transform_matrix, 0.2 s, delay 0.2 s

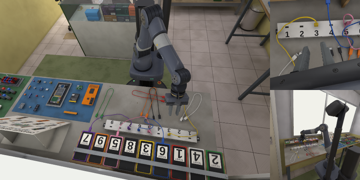R 555 234 160, 41 -1 -91, 20 -97 10, 28. Base. Camera 891 130 908, -52 -14 -84, -14 99 -8
matrix: 0.888 0.198 0.415 0.555 0.224 -0.975 -0.013 0.234 0.401 0.105 -0.910 0.160; gripper: 0.028
base: 0.000 0.000 0.000

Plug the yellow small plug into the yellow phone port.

matrix: 0.616 0.749 0.244 0.519 0.773 -0.635 -0.004 0.256 0.152 0.191 -0.970 0.164
